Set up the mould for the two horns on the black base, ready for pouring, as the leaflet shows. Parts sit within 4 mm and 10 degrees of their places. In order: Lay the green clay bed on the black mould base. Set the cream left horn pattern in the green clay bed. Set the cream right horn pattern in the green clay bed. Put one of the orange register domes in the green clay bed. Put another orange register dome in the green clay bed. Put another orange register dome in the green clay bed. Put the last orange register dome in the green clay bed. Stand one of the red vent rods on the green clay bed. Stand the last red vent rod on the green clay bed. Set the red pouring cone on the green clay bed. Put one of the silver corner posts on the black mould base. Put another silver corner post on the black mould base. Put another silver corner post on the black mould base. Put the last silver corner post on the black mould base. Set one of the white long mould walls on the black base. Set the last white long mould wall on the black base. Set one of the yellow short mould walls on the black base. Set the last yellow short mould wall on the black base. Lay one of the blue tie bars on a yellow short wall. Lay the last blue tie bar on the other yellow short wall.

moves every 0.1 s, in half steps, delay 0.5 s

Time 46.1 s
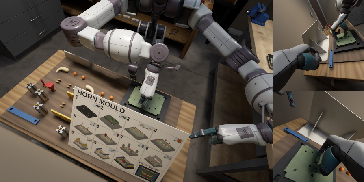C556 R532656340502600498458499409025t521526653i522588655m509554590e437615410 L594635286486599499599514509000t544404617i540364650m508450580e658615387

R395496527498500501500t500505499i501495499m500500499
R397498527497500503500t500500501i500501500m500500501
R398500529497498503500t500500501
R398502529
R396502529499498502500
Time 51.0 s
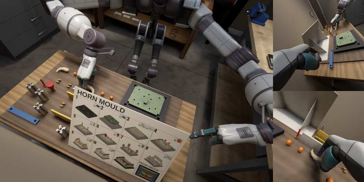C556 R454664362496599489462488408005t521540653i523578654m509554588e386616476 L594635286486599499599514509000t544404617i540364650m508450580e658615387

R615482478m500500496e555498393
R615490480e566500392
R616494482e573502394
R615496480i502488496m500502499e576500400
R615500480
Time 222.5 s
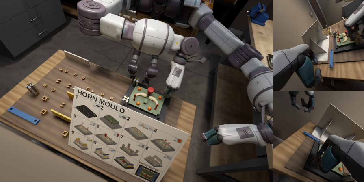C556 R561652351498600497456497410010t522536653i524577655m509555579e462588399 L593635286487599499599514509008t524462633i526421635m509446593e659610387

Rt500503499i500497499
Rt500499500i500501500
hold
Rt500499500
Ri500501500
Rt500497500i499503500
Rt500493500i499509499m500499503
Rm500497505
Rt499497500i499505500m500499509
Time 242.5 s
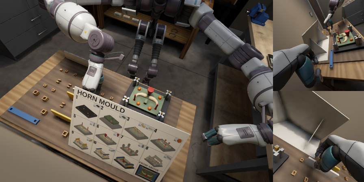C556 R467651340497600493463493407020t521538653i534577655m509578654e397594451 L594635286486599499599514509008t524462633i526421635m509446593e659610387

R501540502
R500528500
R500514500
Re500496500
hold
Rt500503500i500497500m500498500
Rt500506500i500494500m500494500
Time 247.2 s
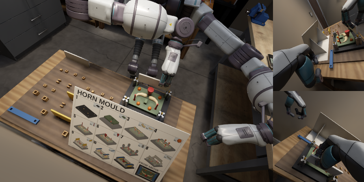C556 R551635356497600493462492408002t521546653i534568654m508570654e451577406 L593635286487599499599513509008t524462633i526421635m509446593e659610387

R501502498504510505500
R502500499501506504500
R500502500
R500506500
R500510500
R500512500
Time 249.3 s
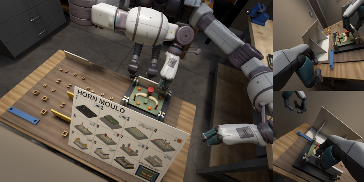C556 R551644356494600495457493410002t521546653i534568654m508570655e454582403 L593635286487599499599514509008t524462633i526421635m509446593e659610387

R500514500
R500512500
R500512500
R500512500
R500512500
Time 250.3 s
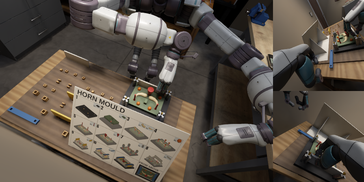C556 R551650356494600495457493410002t522547653i534569654m508570655e454585403 L593635286487599499599514509008t524462633i526421635m509446593e659610387

hold
hold
hold
R500502500t502512496i498494498m500494497
Rt500501500i500499500m500499500
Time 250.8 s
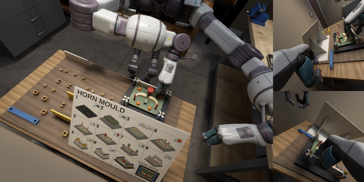C556 R551652356494600495457493410002t521547653i534569654m508570655e454586402 L593635286487599499599514509008t524462633i526421635m509446593e659610387

Rt500499500i500501500m500501500
hold
Rt500500499i500501500m500501500
Rt500499500i500501500m500501500
Rt500495500i500505500m500505500
Rt500494500i500506500m500506500
Rt500496500i500505500m500504500
Rt500499500i500502500m500501500
R500486500e499486502
R500462500e495474506
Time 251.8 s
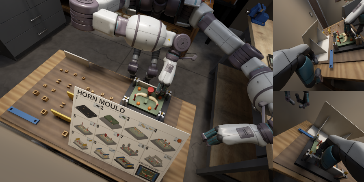C556 R551652356494600495457493410009t521543654i534572655m509573655e454586402 L593635286487599499599514509008t524462633i526421635m509446593e659610387

R487444506t500498500i499502500m500502500e487466512
R465444517e463470524
R435458528e433480535
R409476538i500501500e408492549
R396488542499498498500e396494563
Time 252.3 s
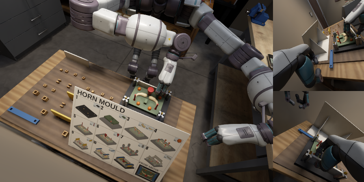C556 R551649356494600495457493410016t521540654i534576655m509576655e454584403 L593635286487599499599514509008t524462633i526421635m509446593e659610387

R393500547e393504568
R392496545e395506576
R395494546e399508581
R392504550e399514589
R392498545500498500500e405510600
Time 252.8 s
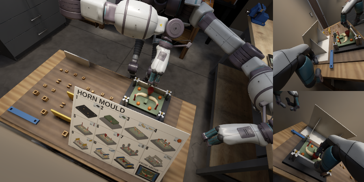C556 R537640362494600494458493410020t521538654i533578655m509578655e442579410 L593635286486599499599514509008t524462633i526421635m509446593e659609387

R392500545e407514608
R393500547e415524612
R392498545e418522621
R393502547e422524630
R394500545500500500500
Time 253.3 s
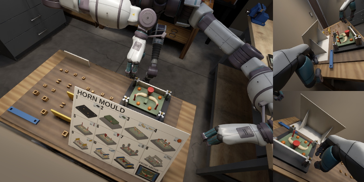C556 R507639376495600494459492409020t521538653i533578655m509578655e410581436 L594635286486599499599514509008t524462633i526421635m509446593e659610387

R392502545
R392502545500498500500
R392504545
R393506547
R393508547500500500500
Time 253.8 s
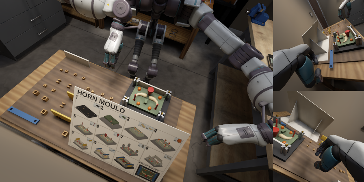C556 R480640388496600494459492409020t521538653i533578655m509578655e390588468 L593635286486599499599514509008t524462633i526421635m509446593e659610387

R393512547
R393516547
R398522543500500500500
R408528540e518534620 Le500498500
R430532530500498500500
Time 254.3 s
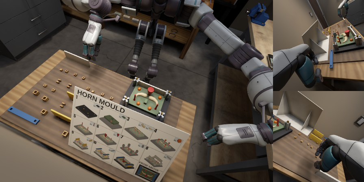C556 R452641401496600493460492408020t521538653i533578655m509578655e381599507 L593635286486599499599514509008t524462633i526421635m509446593e659610387

R455534518
R478530509500500500500
hold
hold
hold
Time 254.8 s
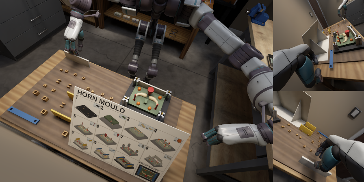C556 R429647412497600493461493408020t521538653i533578655m509578655e384608539 L593635286486599499599514509008t524462633i526421635m509446593e659610387

hold
hold
R504506501
R506514500
R506524500
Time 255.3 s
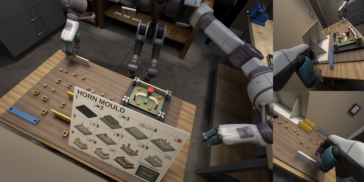C556 R426651413497600493461493408020t521538653i533578655m509578655e385609543 L593635286486599499599514509008t524462633i526421635m509446593e659610387

R502530501
R500528500
R500520500
R500512500
hold
hold
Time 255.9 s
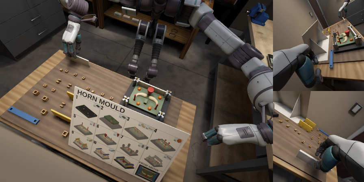C556 R427654413497600493461493408020t521538653i533578655m509578655e385608543 L593635286487599499599514509008t524462633i526421635m509446593e659610387

Rt500503500i500498500m500498500
Rt500506500i500495500m500494500
Ri500495500
Rt500506500i500494500m500494500
Rt500505500i500494500m500494500
Rt500505500i500494500m500494500
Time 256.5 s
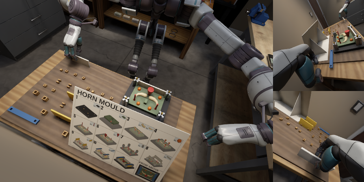C556 R427658413497600493461493408020t521538653i533578655m509578655e385608543 L593635286487599499599514509008t524462633i526421635m509446593e659610387

Rt500500499i500494499m500499499
R500500500t501509497i499496498m500496497
Rt502518494i498494497m500493496
Rt503525491i498492496m499490495
R500496500i498490496
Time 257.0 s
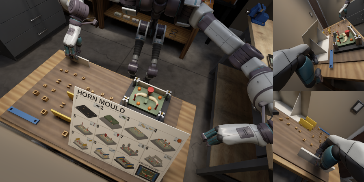C556 R427658413497600493461493408006t521545654i534571655m509570655e385608543 L593635286487599499599514509008t524462633i526421635m509446593e659610387

R500484500m499489495
R502466499
R506444494
R517428487
R535420471
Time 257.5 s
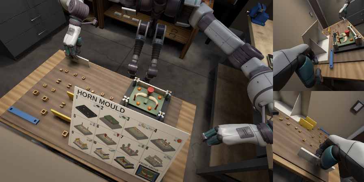C556 R427657413497600493461493408002t521547653i533570654m509570654e385608543 L593635286487599499599514509008t524462633i526421635m509446593e659610387

R556424456
R571438443
R578452434
R584464431e498454363 Le500500500
R585472430e507448364
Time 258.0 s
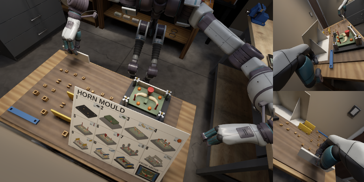C556 R430643410497600493461492408002t521547653i533570654m510569654e383606536 L593635286487599499599514509008t524462633i526421635m509446593e659610387

R587478430
R587486430
R587490430
R587492430e540464375
R587496430e546462382
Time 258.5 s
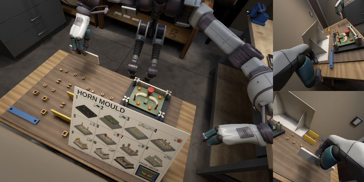C556 R450631394497600493461493408002t521547653i533570654m510569654e381595503 L593635286487599499599513509008t524462633i526421635m509446593e659609387

R587496430
R587500430
R587498430e559478397
R585500430e564482401
R585498430e568484406
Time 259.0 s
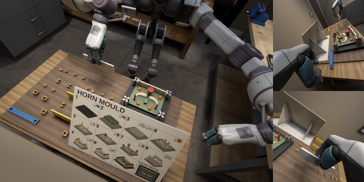C556 R472629375497600494461493408002t521547653i533570654m510569654e390585469 L593635286487599499599513509008t524462633i526421635m509446593e659609387

R587500430e570484412
R587498430e573486417
R587502430e578490420
R585506430e581498423
R585504430498498499500e578498433
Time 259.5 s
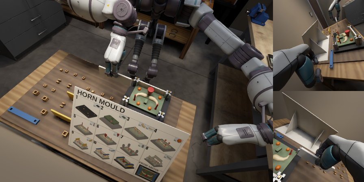C556 R493629356496600494461493408002t521547653i533570654m510569654e406580442 L593635286487599499599513509008t524462633i526421635m509446593e659610387

R579508436e576504439
R565510447e567506451
R549516460e550508464
R525524478e527512479
R506526492e505510494
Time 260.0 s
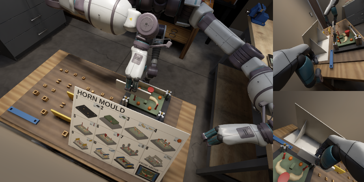C556 R516629338497600494461493408002t521547653i533570654m510569654e426578421 L593635286487599499599514509008t524462633i526421635m509446593e659609387

R498520501
hold
hold
hold
hold
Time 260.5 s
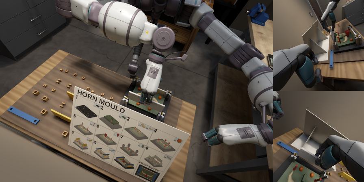C556 R527633329497600494462493408002t521547653i533570654m510569654e437579413 L594635285486599499599514509008t524462633i526421635m509446593e659609387

hold
hold
R500500500
R501502502502502501500
R501504502
R500508500
